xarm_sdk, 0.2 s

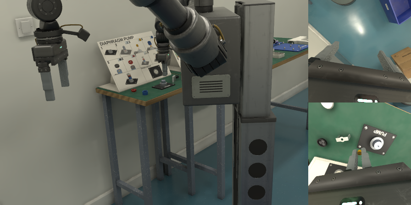R 224 -721 62, 0 -1 -100, 19 98 -1, 12. L 453 358 315, 0 0 -100, 0 100 0, 110. Base. Camera 134 1213 563, 8 -94 -33, -100 -6 -7
right.set_servo_cartesian([223.5, -720.9, 61.7, -179.7, -0.1, 168.8])
right.set_gripper_position(92)
left.set_servo_cartesian([453.3, 358.3, 314.6, 180.0, 0.0, -180.0])
left.set_gripper_position(850)
base.move(0.0, 0.0, 0.0)

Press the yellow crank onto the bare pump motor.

right.set_servo_cartesian([231.1, -681.8, 73.9, -180.1, -0.2, 168.9])
right.set_gripper_position(0)
left.set_servo_cartesian([453.5, 358.1, 314.6, 180.0, 0.0, -180.0])
base.move(0.1, 0.0, 0.0)
